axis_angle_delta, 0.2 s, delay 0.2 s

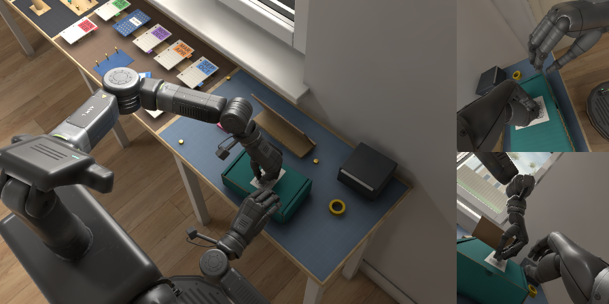R 399 -68 953, 80 11 -59, 58 10 81, 16, tips 15 31 125, 21 62 125, 4 62 125, -13 63 121, -28 65 109. L 456 0 906, -13 7 -99, -28 95 11, 0, tips 14 -40 124, 21 -49 125, 4 -49 125, -13 -51 122, -27 -53 109. Base. Camera 46 -438 2007, 31 44 -84, 72 -69 -9

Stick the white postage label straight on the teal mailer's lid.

right position: -0.1 0.0 0.0; gripper: 1.6; thumb: 0.0 0.0 0.0; index: 0.0 0.0 0.0; middle: 0.0 0.0 0.0; ring: 0.0 0.0 0.0; little: 0.0 0.0 0.0
left position: -0.6 0.0 -0.7; rotation: -0.36 0.90 0.25 0.1; gripper: 0.1; thumb: 0.1 -0.4 -0.1; index: 0.0 0.0 -0.1; middle: 0.0 0.0 0.0; ring: 0.0 0.0 -0.1; little: 0.0 -0.1 0.0
base: 0.0 0.0 0.0
